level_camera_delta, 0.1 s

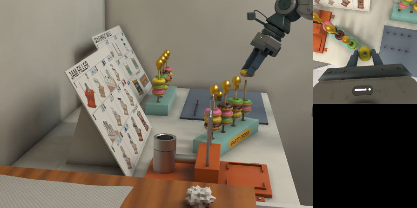R 291 286 1438, -50 86 -5, -12 0 99, 40. Base. Camera 485, 1 27 96, 100 -2 0

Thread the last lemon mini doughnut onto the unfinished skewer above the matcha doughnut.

R495514498499500500499 B500500500
